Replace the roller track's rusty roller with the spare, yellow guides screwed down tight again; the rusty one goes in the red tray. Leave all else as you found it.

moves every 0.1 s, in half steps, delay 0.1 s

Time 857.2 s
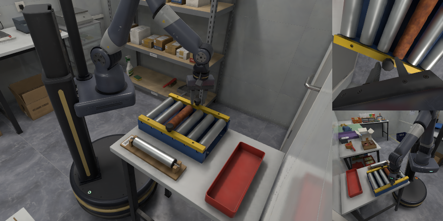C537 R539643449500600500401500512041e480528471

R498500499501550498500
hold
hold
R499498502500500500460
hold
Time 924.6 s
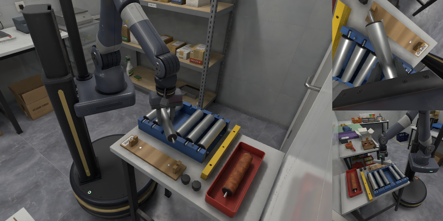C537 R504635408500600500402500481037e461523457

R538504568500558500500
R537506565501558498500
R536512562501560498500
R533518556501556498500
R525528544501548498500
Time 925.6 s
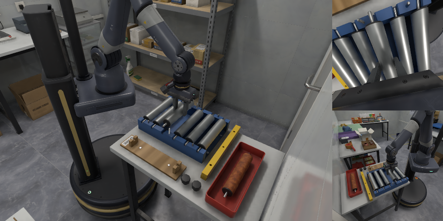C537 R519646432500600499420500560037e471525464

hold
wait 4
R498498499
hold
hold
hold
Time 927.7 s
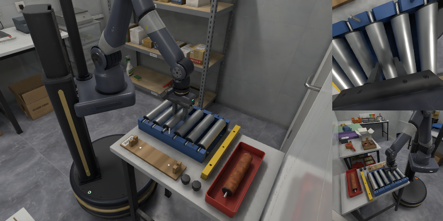C537 R518651432500600500419500559037e473527461

R500508500
R499508502
R499504502
R499502502
hold
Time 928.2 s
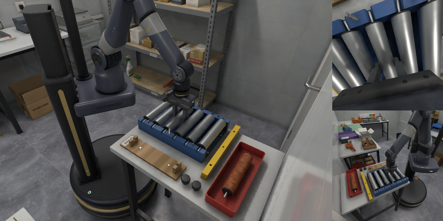C537 R518654432500600500419500559037e475528461

R500498500500500500500
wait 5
R500500500500500500510
R498500499501500498507
R497498501
R499490502500500500500
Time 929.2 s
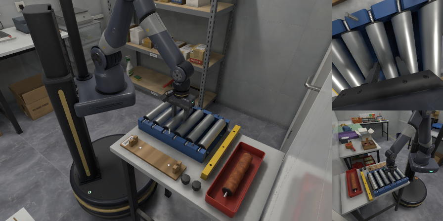C537 R518654432500600500420500559044e475528461

R499478502
R501458498
R505438494
R526436475
R553446450500500500488
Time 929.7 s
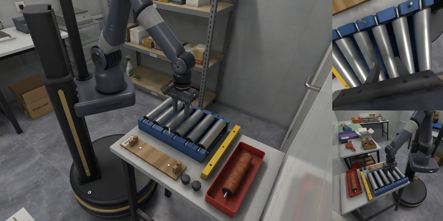C537 R519643431500600500419500559044e470525463

R574464432
R582480424
R584490421
R584496421
R585504422
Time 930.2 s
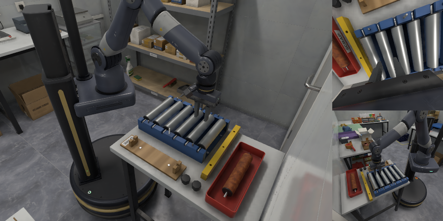C537 R540636412500600500419500559032e479533455

R585512422
R569522436498498499500
R553532450
R531534473
R512530490
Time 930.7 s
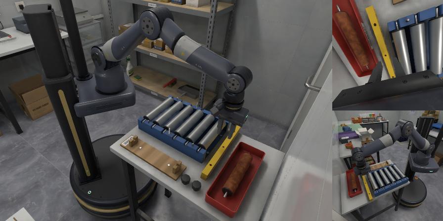C537 R559642395499600500419499558032e494554443

R501516498
hold
hold
R499498502
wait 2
R499510502
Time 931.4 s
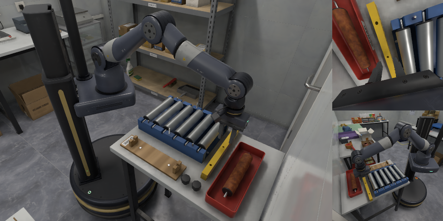C537 R560646394500600500419500558032e496557442

R499524502
R497542501
R497550501
R497544501
R499528502
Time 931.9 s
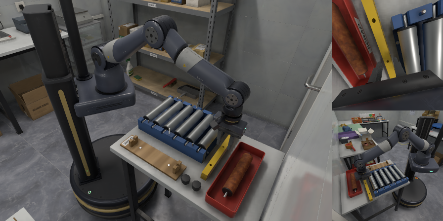C537 R559656394500600500419500558032e497561440

R500510500
R499502502500500500468
hold
R497498501
hold
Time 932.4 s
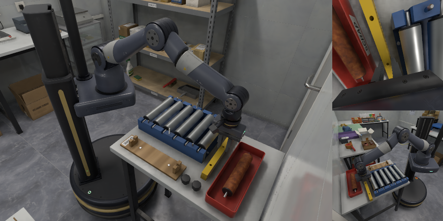C537 R560658394500600500419500558022e498563440

hold
R499496502
R499492502
R499482502
R499470502
R497446501
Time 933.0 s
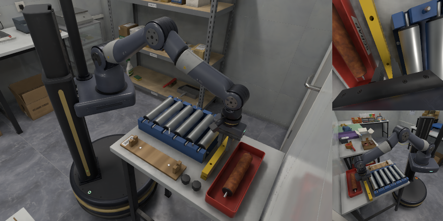C537 R560656394500600500419500558021e498562440

R497424501
R492414503500490500500
R482420505500478500500
R462440508500462500500
R442458514500448500500
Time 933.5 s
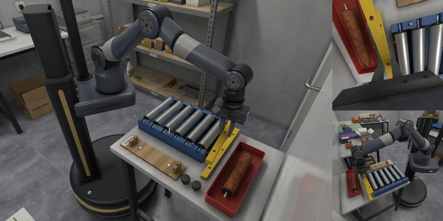C537 R556636395500600500410500544021e491550444

R432474516500444500500
R427480517500444500500
R422486518499442502500
R421490519499440502500
R420496518501440503500
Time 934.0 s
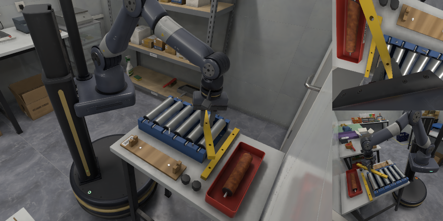C537 R536631399501600500400500492021e478535449

R420498518499442502500
R422502518500442500500
R427504517500442500500
R428508516499442502500
R432512516499444502500
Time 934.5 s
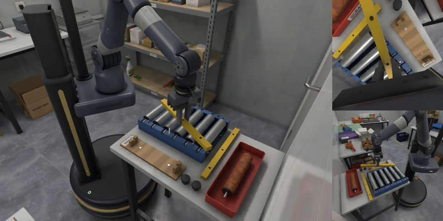C537 R517632403501600500416501445021e468528453

R447520512501450503500
R462526508499458502500
R482528505500476500500
R494526504
R499516502
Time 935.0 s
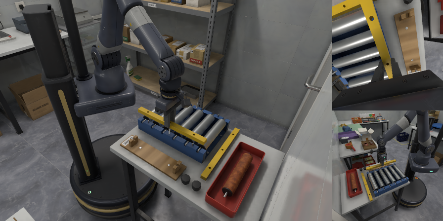C537 R507639405500600500441500420021e464526454

hold
hold
R500498500
R500502500
R500508500
R499510502
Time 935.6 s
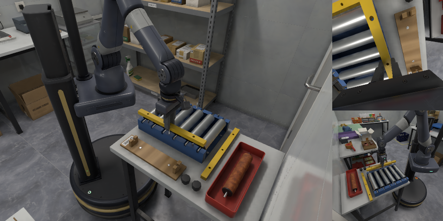C537 R507641405500600500440500420021e464526453

R499508502
R499508502
R500510500
R500510500
R499508502
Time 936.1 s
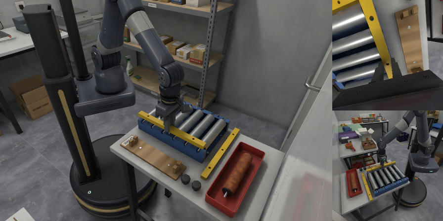C537 R507643405500600500440500420021e465527452

R499508502
R499508502
R500508500500498500500
R500510500
R500510500
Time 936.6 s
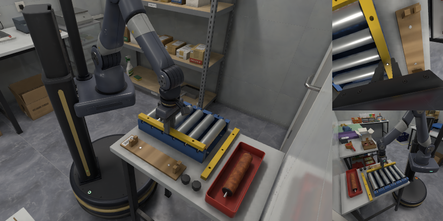C537 R507646405500600500441500419021e467528450

R499508502
R499508502
R499508502
hold
R500504500
hold
